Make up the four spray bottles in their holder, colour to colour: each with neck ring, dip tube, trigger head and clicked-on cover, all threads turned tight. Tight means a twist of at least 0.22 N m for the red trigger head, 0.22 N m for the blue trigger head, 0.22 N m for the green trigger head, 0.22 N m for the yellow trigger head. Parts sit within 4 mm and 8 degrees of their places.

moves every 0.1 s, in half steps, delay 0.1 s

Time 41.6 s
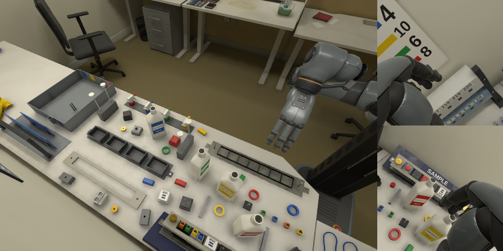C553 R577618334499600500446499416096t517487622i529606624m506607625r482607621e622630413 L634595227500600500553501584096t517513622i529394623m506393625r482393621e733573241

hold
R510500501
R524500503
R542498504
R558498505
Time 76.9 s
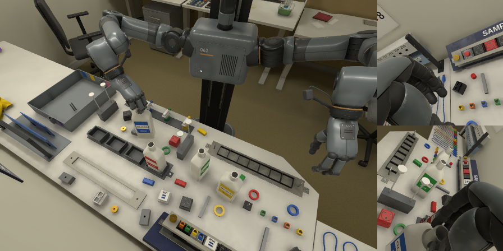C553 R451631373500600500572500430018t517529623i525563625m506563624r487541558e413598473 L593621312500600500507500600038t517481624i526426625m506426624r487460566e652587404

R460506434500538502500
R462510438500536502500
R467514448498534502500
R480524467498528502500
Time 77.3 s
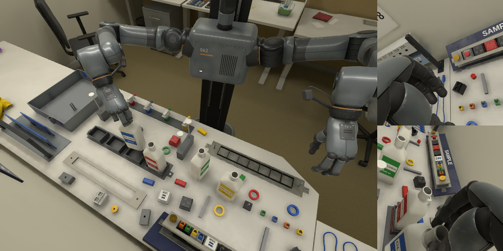C553 R442632359501600501549500413018t517529623i525563625m506563624r487542556e411606463 L593621312500600500507500600038t517481624i526426625m506426624r487460566e652587404

R493530488498520502500
R500522500498510500500
hold
hold
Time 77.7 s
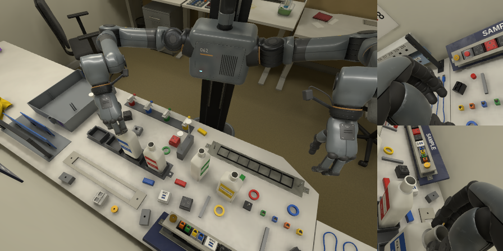C553 R439637354500600500535500406018t517529623i525563625m506563624r487542556e411607462 L593621312500600500507500600038t517481624i526426625m506426624r487460566e652587404

hold
R502510500502500500500
R504520500502498498500
R504526500
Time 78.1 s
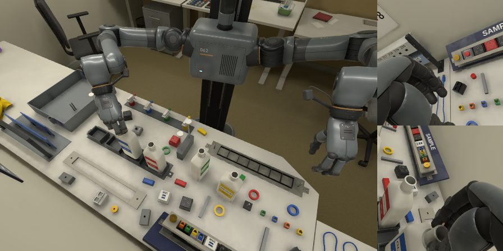C553 R439638354500600500535500406018t517529623i525563625m506563624r487542556e411607462 L593621312500600500507500600038t517481624i526426625m506426624r487460566e652587404

R502526500
R500526502
R500528502
R500530500
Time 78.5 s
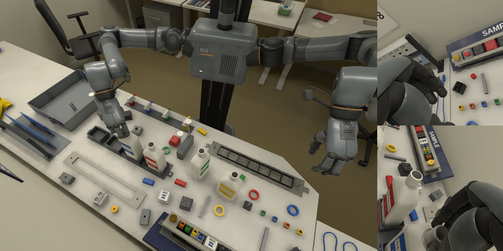C553 R440644355501600501536500407018t517529623i525563625m506563624r487542556e411609463 L593621312500600500507500600038t517481624i526426625m506426624r487460566e652587404

R500528500
R500518500
hold
hold
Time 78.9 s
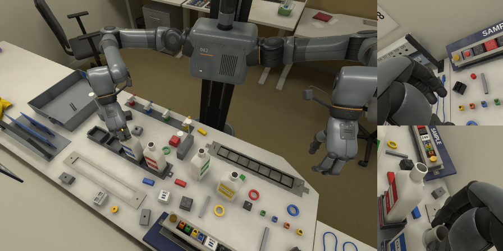C553 R440648355501600500536500407018t517528623i525562624m506562624r487542556e411610463 L593621313500600500507500600038t517481624i526426625m506426624r487460566e652587404

hold
R500512500
R500516500
R498516500
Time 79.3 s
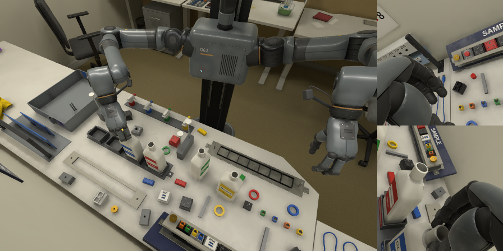C553 R440648355501600500536499407017t517528623i525562624m506562624r487542556e411611463 L593621313500600500507500600038t517481624i526426625m506426624r487460566e652587404

hold
hold
Rt501508498i500497499m500498499r500501500
Rt500503500i500499500m500499500r500501500
Rt500499500i500501500m500501500r500499500
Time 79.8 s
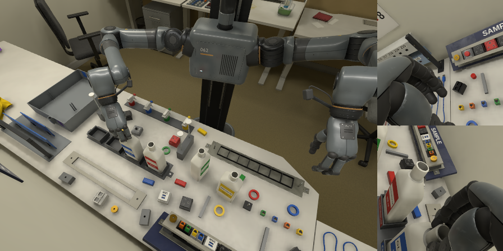C553 R440649355501600500536499407018t517528623i525562624m506562624r486542556e411611464 L593621313500600500507500600038t517481624i526426625m506426624r487460566e652587404

Rt500499500i500501500m500501500r500499500
Rt500498500i500502500m500502500
Rt500498500i500502500m500503500
Rt500494500i501507500m500509501r500500502
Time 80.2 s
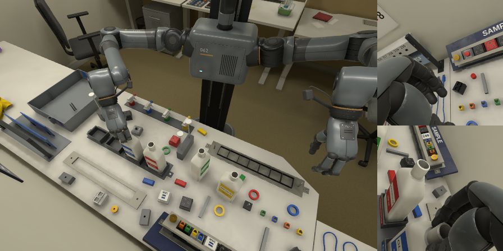C553 R440650354501600500536500407022t517526623i525564624m506563623r487542556e411611464 L593621312500600500507500600038t517481624i526426625m506426624r487460566e652587404

Rt500493500i501509500m500513501r500499505
Rt500496500m500513501r500499507
Rm500511501r500499506
Rm500508501r500499505
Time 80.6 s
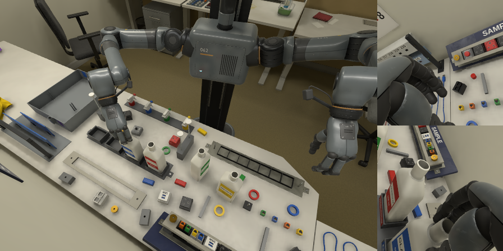C553 R440650355501600500536500407037t517520623i526573624m506574623r487541562e411611464 L593621313500600500507500600038t517481624i526426625m506426624r487460566e652587404

Rm500500501
R500494500m500496500r500500502
R502476500m500495500
R508456498e501484490
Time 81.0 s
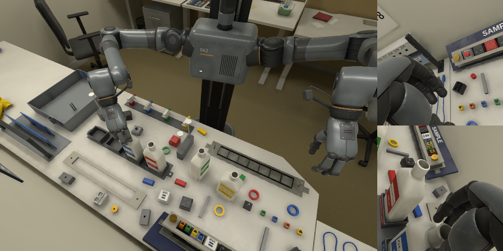C553 R440650355501600501536500407039t517520623i526574624m506576624r487540566e411611464 L593621312500600500507500600038t517481624i526426625m506426624r487460566e652587404

R533442486 Le500496502
R563438472500496500500
R584444463
R592456461500496500500
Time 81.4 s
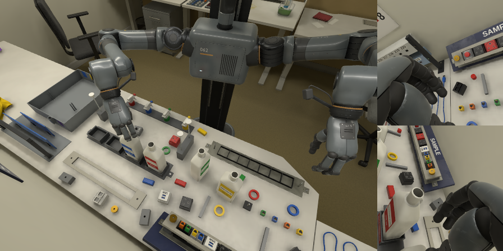C553 R449637351501600500537500407038t517520623i526574624m506574624r487540566e411610457 L593621313500600500507500600038t517481624i526426625m506426624r487460566e651586404

R596462460500496500500
R598470460500494502500
R600482458
R602492458498496500500
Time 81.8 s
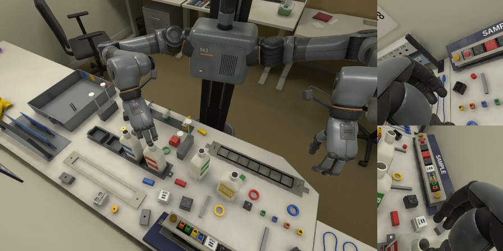C553 R470630342500600501540501409038t517520623i526574624m506574624r487540566e415614438 L593621312500600500507500600038t517481624i526426625m506426624r487460566e651586404

R602502458498496500500
R602508458500496500500
R602512458498494500500
R600512458
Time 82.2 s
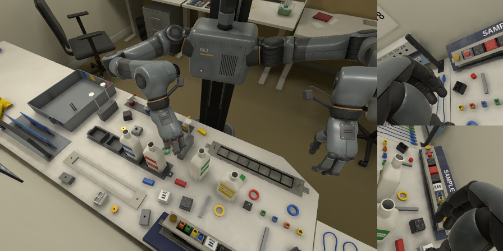C553 R492630333500600501543501410038t517520623i526574624m506574624r487540566e425615419 L593621312500600500507500600038t517481624i526426625m506426624r487460566e651586404

R600512458498496500500
R600512458498496500500
R600512458498496500500e571492444
R600510458498496498500e573490450
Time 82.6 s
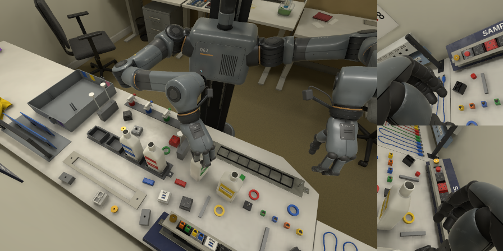C553 R515633324500600501546501411038t517520623i526574624m506574624r487540566e439616404 L593621312500600500507500600038t517481624i526426625m506426624r487460566e651586404

R598510458498496498500e578492455
R592510461498496500500e578488461
R574510470498496500500
R551506479
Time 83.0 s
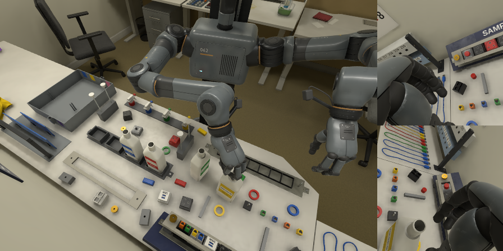C553 R535636315499600501549501413038t517520623i526574624m506574624r487540566e456613394 L593622312500600500507500600038t517481624i526426625m506426624r487460566e651586404

R523502489
hold
hold
hold
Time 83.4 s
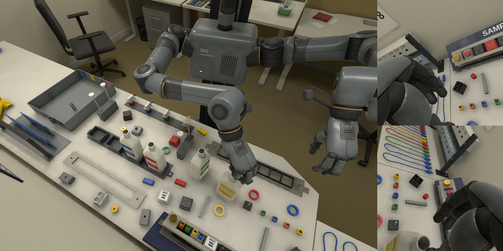C553 R540636313500600500549500413038t517520623i526574624m506574624r487540566e463612391 L593621312500600500507500600038t517481624i526426625m506426624r487460566e651587404

R500514500
R500532502
R500544502
R498546502
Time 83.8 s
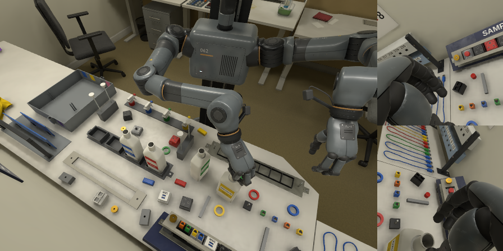C553 R540640313500600500549500413038t517520623i526574624m506574624r487540566e462614392 L593621312500600500507500600038t517481624i526426625m506426624r487460566e651587404

R498542502
R500532502
R500516500
hold
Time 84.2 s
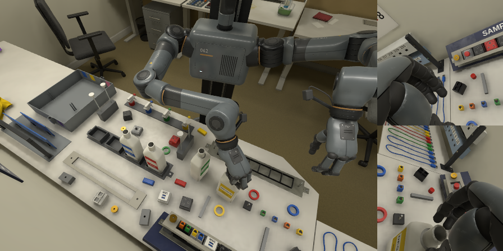C553 R540649313500600500549500413038t517520623i526574624m506574624r487540566e461619393 L593621312500600500507500600038t517481624i526426625m506426624r487460566e651587404

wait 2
R500502502t500504500i500496500m500495500
R500506500
R500506500t500504500i500496500m500495500
R500504500t500504500i500496500m500495500
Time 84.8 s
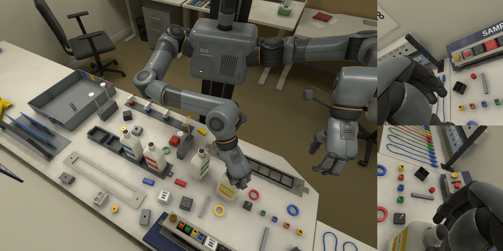C553 R540649313500600500549500413032t517522623i526571624m506571624r487540566e461620393 L593621312500600500507500600038t517481624i526426625m506426624r487460566e651587404

Ri500496500m500495500
Rt500504500i500496500m500495500
Rt500504500i500496500m500495500
Rt500504500i500496500m500495500
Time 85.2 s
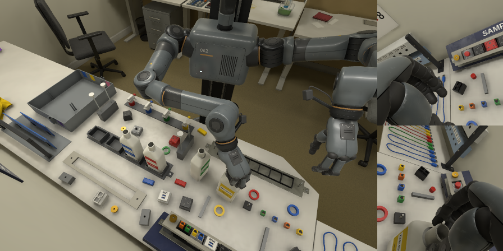C553 R540650313500600500549500413023t517526623i525566624m506565624r487540566e461620393 L593621312500600500507500600038t517481624i526426625m506426624r487460566e651587404

Rt500499500i500496500m500501500
R500496500t500503499i500499500m500499499
R496480500t501508498i500499499m500497498r500500498
R490456501t501509498r500500497
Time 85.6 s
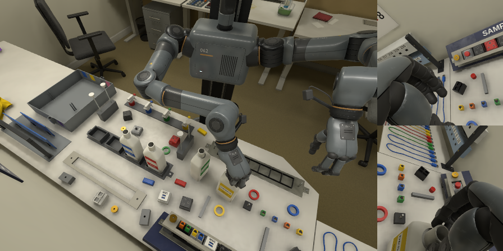C553 R540650313500600500549500413021t516526624i525564625m506563625r487540566e461620393 L593621312500600500507500600038t517481624i526426625m506426624r487460566e651587404

R478430501500498500500t501506499m500497499
R464412500t500506499i500497499r500500497
R454404499r500500497e482450503
R452404499500498500500m500496499e484448505 Le500496500
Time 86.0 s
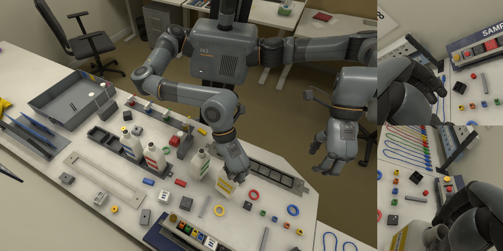C553 R536636313500600500550500413019t517528623i525565624m506563624r487540563e459614393 L593621312500600500507500600038t517481624i526426625m506426624r487460566e651587404

R452404499t500507499i500496500r500500497
R452404499502498500500
R454402499
R452404501r500501498
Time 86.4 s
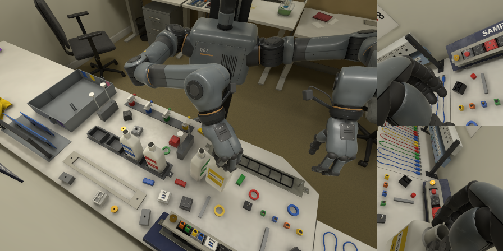C553 R525615313500600500551500414019t517529624i525564625m506563625r487540559e456603394 L593621312500600500507500600038t517481624i526426625m506426624r487460566e651586404

R446408503500498500500
R436416508
R423434518500498500500t501507498r500501499
R412456529e450486531
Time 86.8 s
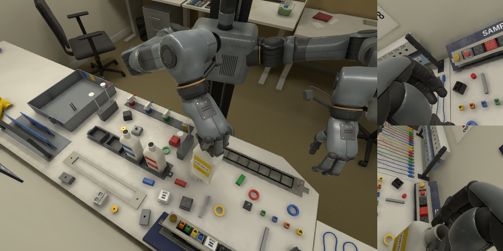C553 R513595313500600500552500415019t517528624i525564625m506563625r487541558e455594396 L593621312500600500507500600038t517481624i526426625m506426624r487460566e651586404

R404480538
R402494544500498500500r500501499
R402502544t500508498i500496498m500495498
R402504544502498500500t500509497i500495498
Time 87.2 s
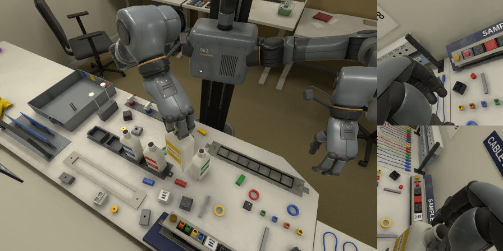C553 R493590321500600499553499415018t517529623i525564625m506563625r486542557e442594403 L593621312500600500507500600038t517481624i526426625m506426624r487460566e651586404

R404504544
R404504546502498500500
R402504546t501509498e451510555
R402504544e455504557
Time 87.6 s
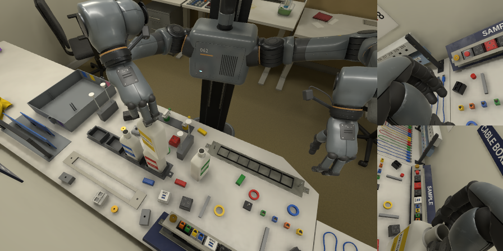C553 R472591331500600500554500416018t516529623i525564624m506562624r486543556e430599414 L593621312500600500507500600038t517481624i526426625m506426624r487460566e651586404

R402502544500498500500
R404504546t501507498i500496499
R404504544502498500500t500506499i500497499m500497499
R402504544502498500500
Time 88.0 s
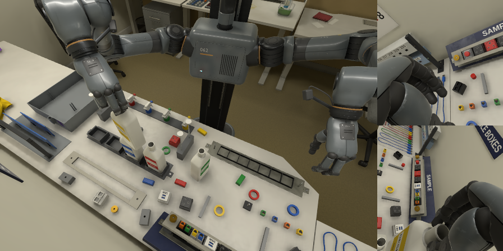C553 R450592340500600499555499417018t517529623i525564624m506562624r486543556e420600426 L593621312500600500507500600038t517481624i526426625m506426624r487460566e651586404

R402504544t500508498
R402504546t501506499
R404502546500498500500
R404504546r500500501
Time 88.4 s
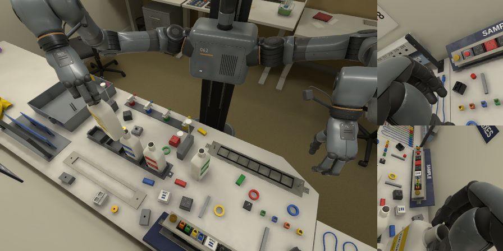C553 R429593350500600500556500417018t516529623i525564624m506563624r486543556e416601436 L593621312500600500507500600038t517481624i526426625m506426624r487460566e651586404

R406514545502498500500
R413528547e490502543
R423548549500498502500e487508557
R435564552e486510567
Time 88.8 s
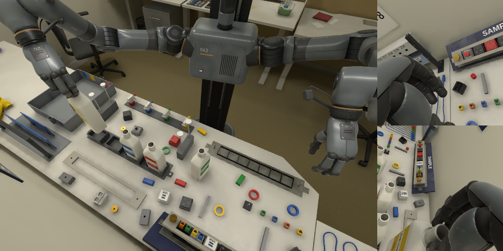C553 R409596360501600500557500418018t517528623i525564624m506562624r486543557e413601445 L593621312500600500507500600038t517481624i526426625m506426624r487460566e651586404

R449576551500498500500
R459584546
R464588544
R464588544502498500500
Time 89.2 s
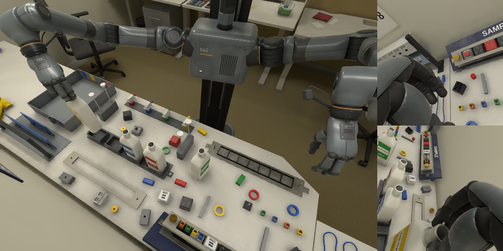C553 R397612370500600499558499419018t517528623i525564624m506562624r486543557e411604461 L593621313500600500507500600038t517481624i526426625m506426624r487460566e651586404

R465588546
R466584544500498500500
R474566534
R481546523e503498520
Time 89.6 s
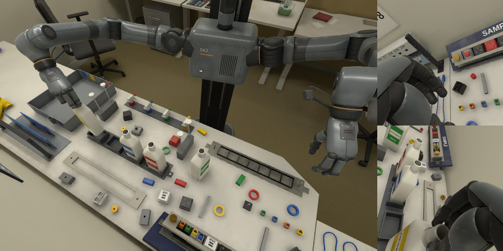C553 R389631380500600500559500420018t517528623i525564624m506562624r486543557e412604473 L593621312500600500507500600038t517481624i526426625m506426624r487460566e651586404

R491522513e503494510
hold
hold
L500498500
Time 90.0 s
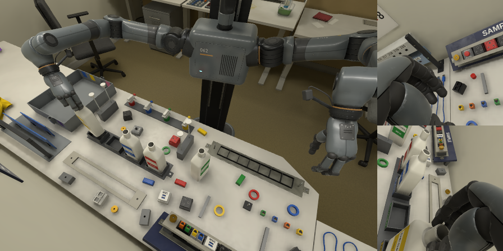C553 R386637383500600500560500420018t517528623i525564624m506562624r486543557e412603476 L593621312500600500507500600038t517481624i526426625m506426624r487460566e651586404

R500502500
R500504500500492502500t499506499
R502506500500484502500
R502506500498480502500
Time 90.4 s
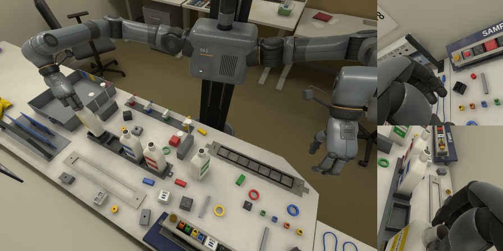C553 R386637383499600500561500421019t517528624i525564624m506562624r486543557e412604475 L593621312500600500507500600038t517481624i526426625m506426624r487460566e651586404

R502508500498480504500
R502514500500486502500
R502520500t501507498i500498500
R500528500
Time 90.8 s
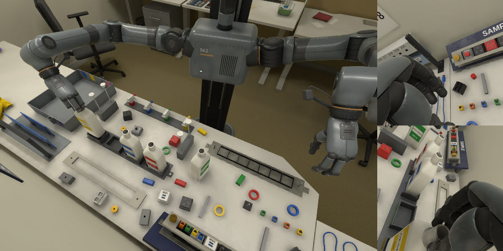C553 R387640383498600499571501430019t516528624i525564624m506562624r486543557e411607472 L593621312500600500507500600038t517481624i526426625m506426624r487460566e651586404

R500532500
R500534500
R500532500
R500520500
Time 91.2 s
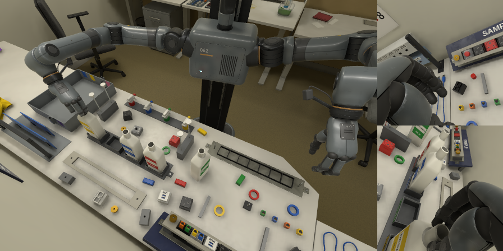C553 R387646383498600499572501430018t516529623i525565625m506563625r486543557e411610473 L593621312500600500507500600038t517481624i526426625m506426624r487460566e651586404

hold
Ri500496499m500496499
Rt501508498
R500504500t501507499i500497499
Rt500502500i500499500m500499500
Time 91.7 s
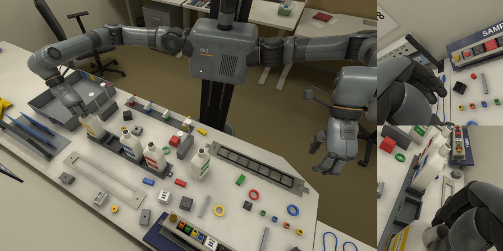C553 R387649383498600499572501430018t516529623i525564624m506562624r486543557e411611473 L593621312500600500507500600038t517481624i526426625m506426624r487460566e651586404

Rt500499500i500501500m500501500
Ri500502500m500502500
Rt500499500i500503500m500503500
Rt500498500i500503500m500503500
R500498502t500494500i501506500m500507500r500499501
